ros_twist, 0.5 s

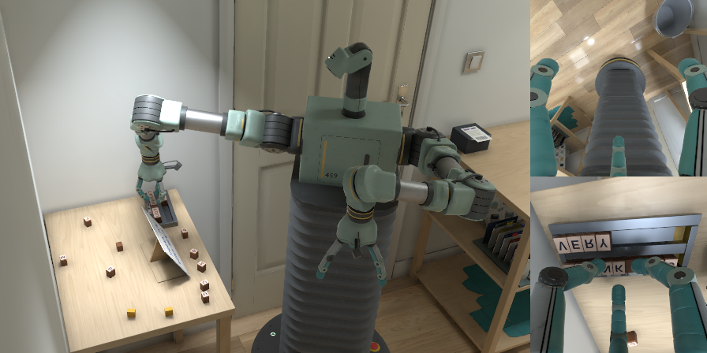R -86 -645 64, -2 0 -100, 99 -14 -2, 35, tips 0 -26 147, 23 13 147, -20 12 147. L 486 21 358, 0 0 -100, 50 -87 0, 142, tips 0 82 147, 71 -41 147, -71 -41 147. Base. Camera 1628 -70 1361, -82 -9 -56, -13 99 4

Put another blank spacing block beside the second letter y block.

right_twist: {linear: {x: 0.112, y: -0.073, z: 0.000}, angular: {x: 0.00, y: -0.01, z: 1.92}}
right_gripper: {position: 0.034}
right_thumb: {thumb_x: 0.000, thumb_y: 0.000, thumb_z: 0.000}
right_index: {index_x: 0.000, index_y: 0.000, index_z: 0.000}
right_middle: {middle_x: 0.000, middle_y: 0.000, middle_z: 0.000}
left_twist: {linear: {x: 0.000, y: 0.000, z: 0.000}, angular: {x: 0.00, y: 0.00, z: 0.00}}
left_gripper: {position: 0.142}
left_thumb: {thumb_x: 0.000, thumb_y: 0.000, thumb_z: 0.000}
left_index: {index_x: 0.000, index_y: 0.000, index_z: 0.000}
left_middle: {middle_x: 0.000, middle_y: 0.000, middle_z: 0.000}
cmd_vel: {linear: {x: 0.000, y: 0.000}, angular: {z: 0.000}}
